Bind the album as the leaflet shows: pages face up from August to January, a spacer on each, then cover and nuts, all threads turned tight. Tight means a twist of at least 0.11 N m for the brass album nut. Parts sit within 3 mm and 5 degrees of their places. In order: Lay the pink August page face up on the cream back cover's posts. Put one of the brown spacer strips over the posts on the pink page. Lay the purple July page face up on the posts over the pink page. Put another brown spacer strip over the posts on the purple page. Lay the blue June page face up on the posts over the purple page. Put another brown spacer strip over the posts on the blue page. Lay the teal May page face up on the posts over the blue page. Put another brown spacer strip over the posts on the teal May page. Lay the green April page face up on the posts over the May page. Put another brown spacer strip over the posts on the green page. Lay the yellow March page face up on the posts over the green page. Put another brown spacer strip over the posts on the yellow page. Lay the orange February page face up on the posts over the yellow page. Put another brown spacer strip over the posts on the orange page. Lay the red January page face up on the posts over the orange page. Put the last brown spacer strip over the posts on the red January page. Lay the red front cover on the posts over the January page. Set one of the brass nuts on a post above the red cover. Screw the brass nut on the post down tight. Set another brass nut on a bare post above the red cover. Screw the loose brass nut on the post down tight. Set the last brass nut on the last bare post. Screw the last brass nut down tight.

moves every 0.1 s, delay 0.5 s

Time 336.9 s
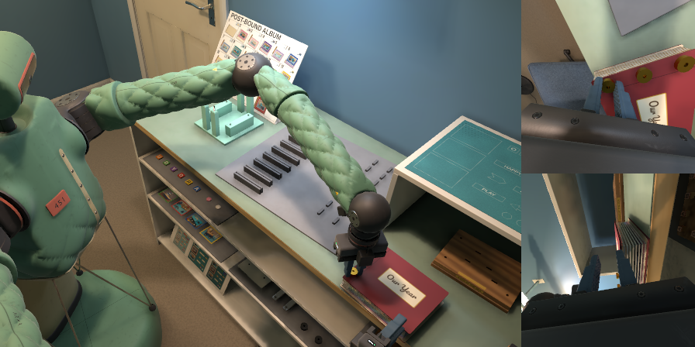C543 R580721369574499567507599493026e426672299 L559725404499600500599501514019e495647512

L499499501499556500500
L499499501499556500500
L499499501499555500500
L499499501499554500500e504516492
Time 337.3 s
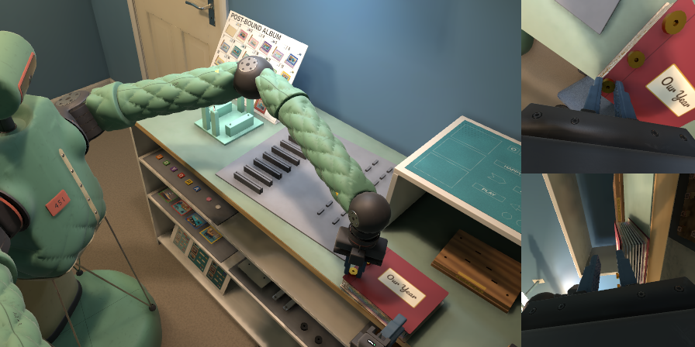C543 R580722369575499567507599493026e426671299 L559725404499600500589501455019e496650513

L499499501499555500500
L499499501499555500500
L499499501499556500500
L499499501499556500500
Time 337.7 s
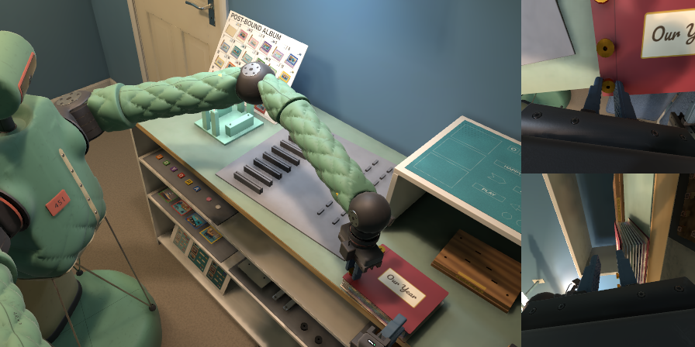C543 R580721369575499567507599493026e426671299 L559725404499600500529500404019e497655515

L499499501499555500500
L499499501499555501500
L499499501499555501500e502513492
L499499501499554501500
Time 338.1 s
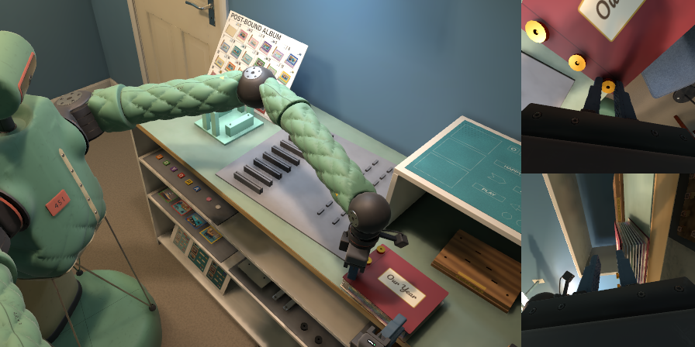C543 R580721369575499567507599493026e426671299 L559725404499600500452500412019e498659515

L499499501499556500500
L499499501499556500500
L499499501500555501500
L499499501500555500500
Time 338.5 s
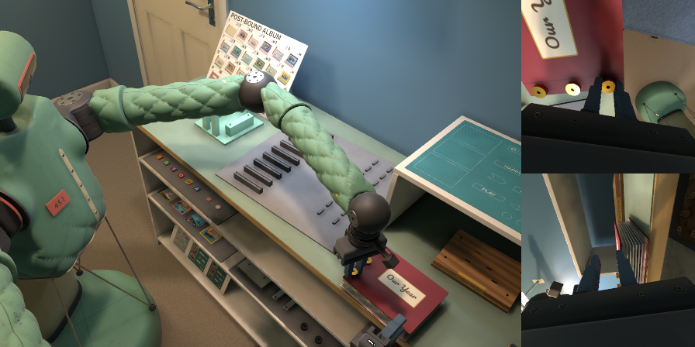C543 R580721369575499567507599493026e426671299 L559725404500600501404500474019e499663516

L499499500500555500500
L499499501500555501500e501510490
L499499501499555501500
L499499501500555500500
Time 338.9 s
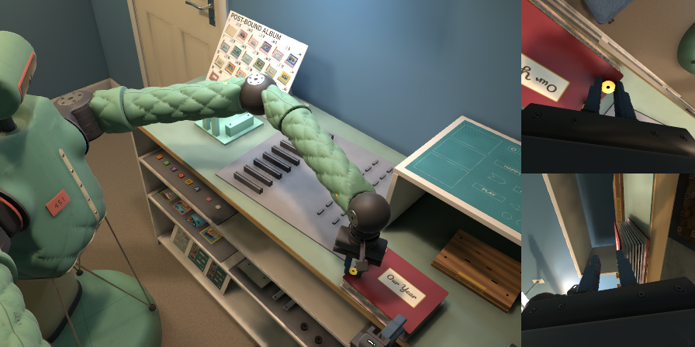C543 R580721369575499567507599493026e426672299 L560725404500600500414500551019e499665517

L499499501500555500500
L499499501500556500500
L499499501499551500511
L499499501499532500500
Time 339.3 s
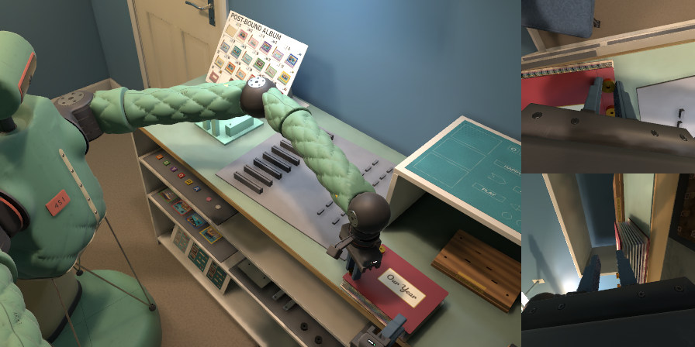C543 R580721369574499567507599493026e426672299 L560725404500600500477500597019e500668517

L499499501500513500500
hold
L499498501500496500500
L499498501500477500500
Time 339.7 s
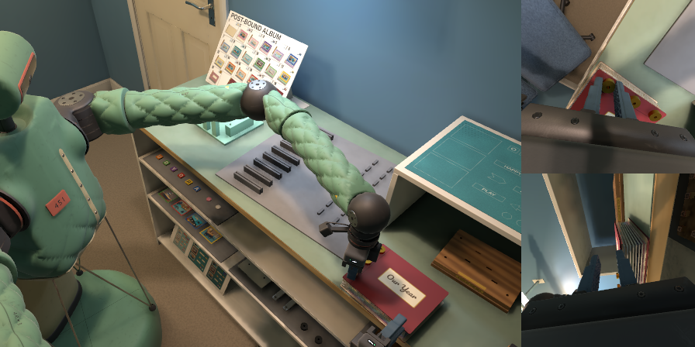C543 R580721369575499567507599493026e426672299 L560725404500600500554500584019e500670517

L499498501500457500500e500501490
L499499501500447500500
L499498501500445500500
L499498501500445500500
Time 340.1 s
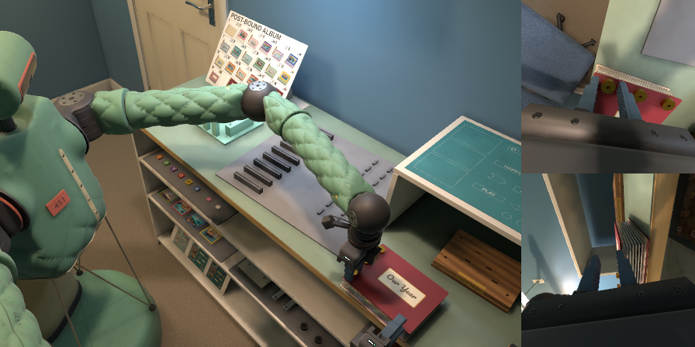C543 R580722369575499567507599493026e426672299 L560726404500600500569500572030e500671517

L499498501500444500500e500498489
L499498501500444500500
L499497501500444500500
L499499501500445500500
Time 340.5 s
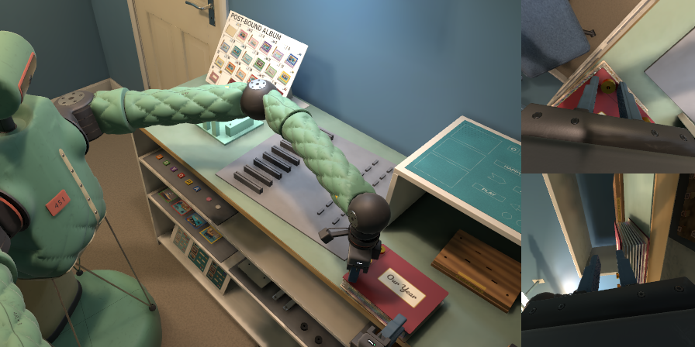C543 R580721369574499567507599493026e426671299 L560726404500600500516500599030e500670517

L499499501500445500500
L499498501500445500500
L499497501501446500500
L499498501501444500500e499497488
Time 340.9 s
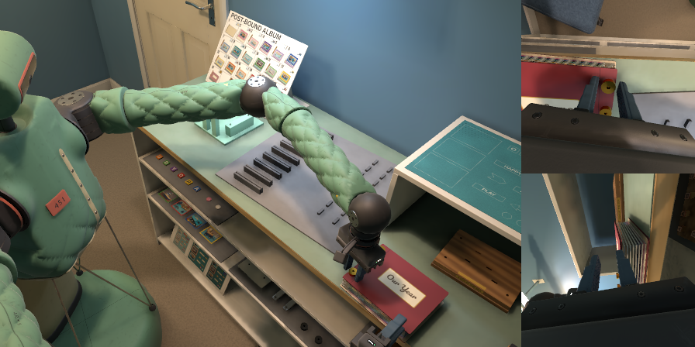C543 R580721369574499567507599493026e426671299 L559726404499600500440499580030e500667516

L499499501500445499500
L499498502500444499500
L499498502500444500500
L499498501500445500500
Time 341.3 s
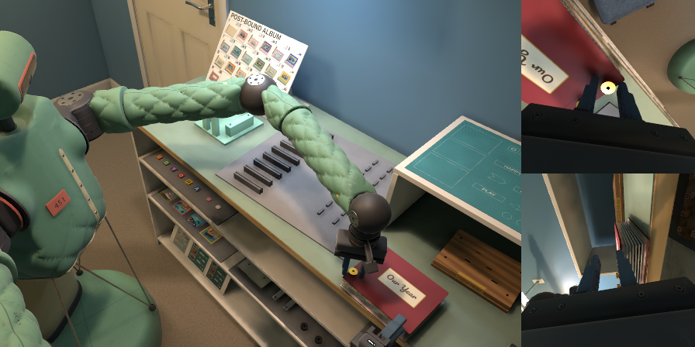C543 R580722369574499567507599493026e426671299 L560726404499600500401499512030e499665516

L499499501500446500500
L499498501500446500500e500497487
L499498501500445500500
L499497501500445500500
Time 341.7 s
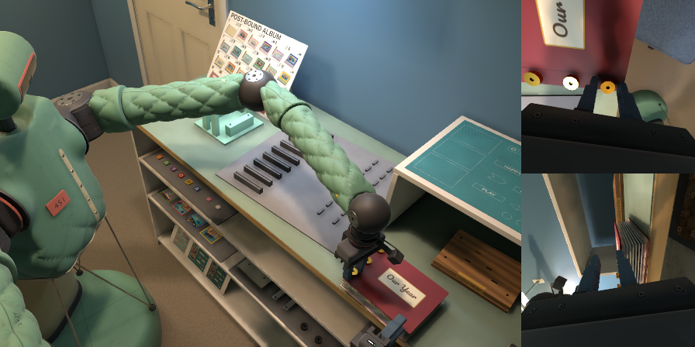C543 R580721369575499567507599493026e426672299 L559726404499600500423500437030e499662516

L499499501500444500500
L500499502501445500500
L500498501501445500500
L499498501500446500500e498494486
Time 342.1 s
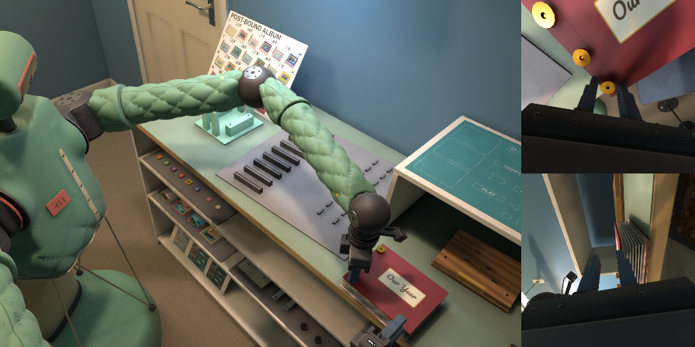C543 R580722369574499567507599493026e426672299 L559726404499600500490500400030e498659515

L498498501500445500500
L499497501500444500500
L499498501500448500500
L499499502500467500500
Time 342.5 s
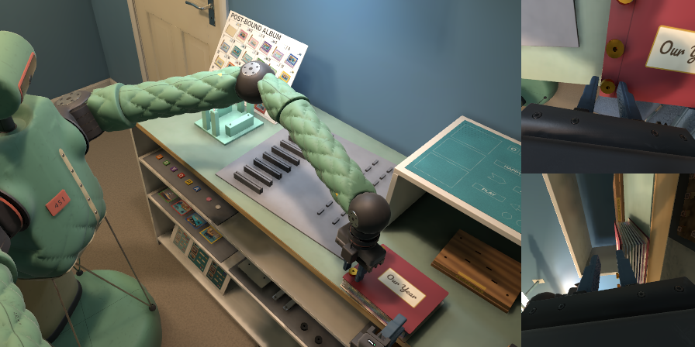C543 R580722369574499567507599493026e426672299 L560726404499600500565500424030e497654515

hold
L499498501500498500500
L499498501500500500470
hold
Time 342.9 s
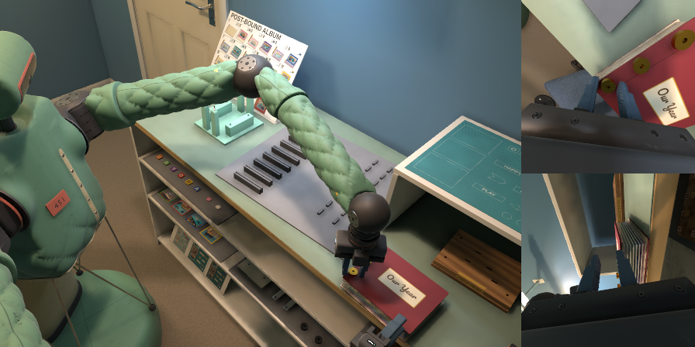C543 R580721369575499567507599493026e426672299 L559726404500600500600500494030e495649513

hold
hold
hold
hold
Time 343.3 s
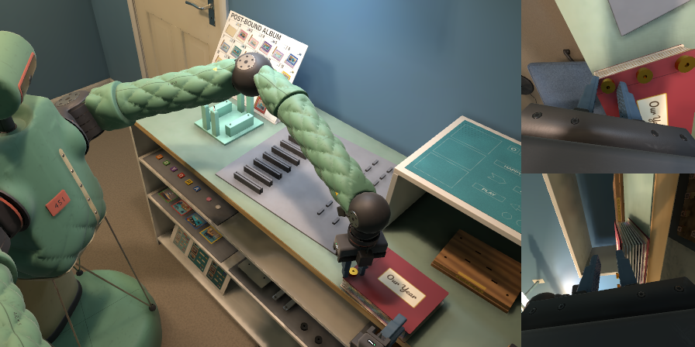C543 R580722369574499567507599493026e426672299 L559726404500600500599500514030e495647512

L499498501500522500500
L499499501500545500500
L499499501499554500500
L499499501499554500500
L500499501500555500500
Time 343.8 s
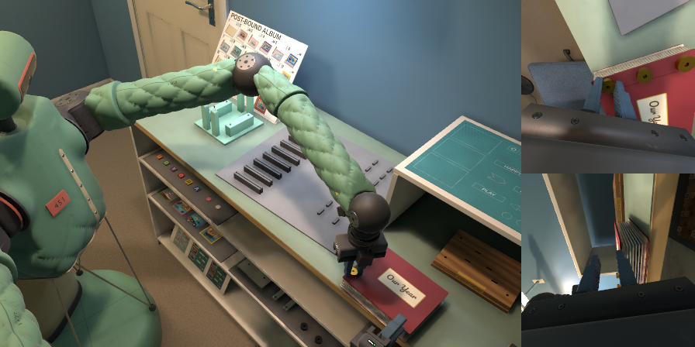C543 R580721369574499567507599493026e426672299 L559726404500600500599500513019e495647512

L500499501500556500500
L499499501499557500500
L499499501499556500500e504516493
L499499501499555500500
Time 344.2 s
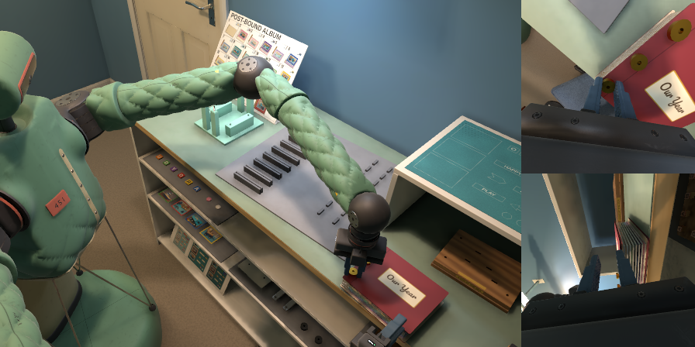C543 R580721369575499567507599493026e426672299 L559726404499600500593500464019e496651513

L499499501499555500500
L499499501499556500500
L499499501499555500500
L499499501499556500500
